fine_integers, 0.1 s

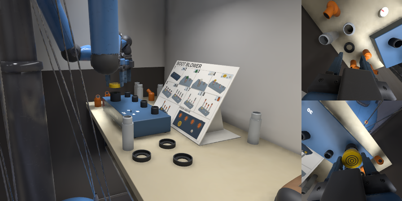R 298 -2 154, 0 1 -100, -52 85 0, 58. L 501 130 136, 0 0 -100, -91 -41 0, 54. Base. Camera -394 -816 330, 74 63 -24, 65 -76 1
29828,-240,15416,-8450,30196,104,5820,50109,13039,13648,26357,-17027,28,5395,0,0,0

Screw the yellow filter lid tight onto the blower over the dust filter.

29770,-301,14590,-8455,30220,88,5359,50117,13037,13646,26358,-17027,27,5395,-6,-20,0
